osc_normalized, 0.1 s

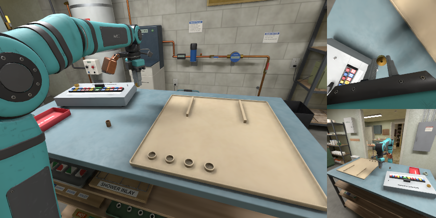R 680 311 1015, -1 0 -100, -19 -98 1, 27. Base. Camera 191 -280 1268, 66 57 -49, 63 -78 -6

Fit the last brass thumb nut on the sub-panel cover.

[0.044, 0.139, -0.001, 0.002, 0.001, 0.124, 1.00, 0.000, 0.000, 0.000]
